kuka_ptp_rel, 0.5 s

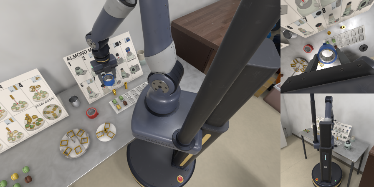R joints 10 20 119 1 41 32, 352 -47 207, 0 1 -100, -66 -75 -1, 59. Torso joints 575. Base. Camera 30 398 747, 20 -58 -79, -96 -29 -2

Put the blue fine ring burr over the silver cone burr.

PTP_REL {A1 23.96, A2 -7.06, A3 5.36, A4 0.12, A5 1.43, A6 -26.49}
GRIP(51.5)
